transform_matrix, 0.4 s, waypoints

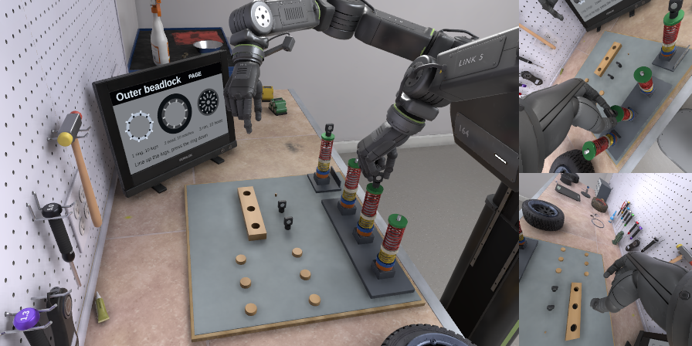R 595 -100 252, -16 9 -98, 49 87 0, 28, tips 13 11 104, 13 68 105, 5 36 62, -8 34 55, -18 33 50. L 372 36 192, -27 8 -96, -92 26 28, 7, tips 13 -25 104, 13 -54 105, 5 -36 56, -8 -34 51, -18 -33 46. Base. Camera 717 581 601, -16 -81 -57, -98 18 3
right matrix: -0.859 0.487 -0.156 0.595 0.480 0.873 0.085 -0.100 0.178 -0.002 -0.984 0.252; gripper: 0.028; thumb: 0.013 0.011 0.104; index: 0.013 0.068 0.105; middle: 0.005 0.036 0.062; ring: -0.008 0.034 0.055; little: -0.018 0.033 0.050
left matrix: -0.269 -0.924 -0.273 0.372 -0.963 0.258 0.076 0.036 0.000 0.284 -0.959 0.192; gripper: 0.007; thumb: 0.013 -0.025 0.104; index: 0.013 -0.054 0.105; middle: 0.005 -0.036 0.056; ring: -0.008 -0.034 0.051; little: -0.018 -0.033 0.046
base: 0.000 0.000 0.000

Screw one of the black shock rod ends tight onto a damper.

right matrix: -0.859 0.487 -0.157 0.595 0.480 0.873 0.085 -0.100 0.178 -0.002 -0.984 0.252; thumb: 0.012 0.010 0.104; index: 0.013 0.067 0.105; little: -0.017 0.033 0.050
left matrix: -0.974 -0.216 -0.063 0.372 -0.225 0.937 0.269 0.035 0.001 0.276 -0.961 0.192; gripper: 0.000; thumb: 0.014 -0.043 0.098; index: 0.016 -0.036 0.099; middle: 0.005 -0.036 0.054; ring: -0.008 -0.034 0.049; little: -0.018 -0.034 0.044
